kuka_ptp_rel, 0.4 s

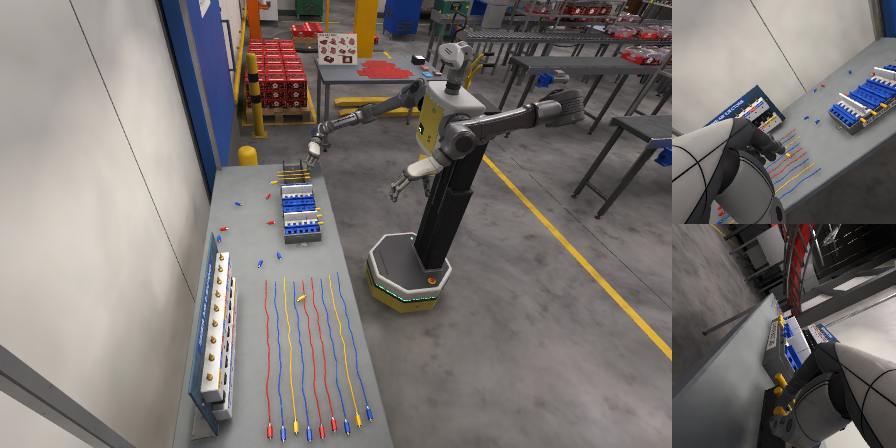R joints 31 45 -35 95 94 -41 -76, 680 -173 49, 48 30 -82, -1 94 34, 0, tips 17 39 133, 18 62 135, 7 48 74, -11 38 68. L joints 49 140 -54 132 114 -36 15, 405 539 403, 0 0 -100, -100 0 0, 104, tips 9 10 133, 25 -112 135, 6 -113 135, -11 -113 131. Torso joints 817. Base. Camera 834 1368 1066, -16 -72 -68, -99 16 5

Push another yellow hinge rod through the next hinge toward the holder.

R: PTP_REL {A1 -2.48, A2 5.13, A3 -2.17, A4 11.76, A5 -9.93, A6 1.43, A7 12.44}
L: PTP_REL {A1 0.06, A2 0.06, A3 -0.02, A4 0.03, A5 0.06, A6 -0.01, A7 -0.05}
